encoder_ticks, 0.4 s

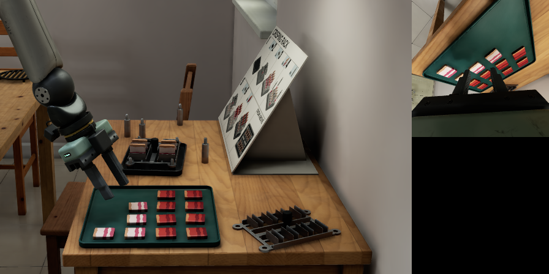R joints 39 31 19 131 3 -10 7, 494 -157 69, 49 -6 -87, 51 83 23, 41. Torso joints 581. Base. Camera 600 -1338 564, 6 95 -31, 100 -5 2
2492,2404,2259,3542,2080,1939,2123,41,581,0,0,2048

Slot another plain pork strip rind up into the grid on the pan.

2635,2455,2288,3565,1879,1818,2022,41,581,0,0,2048
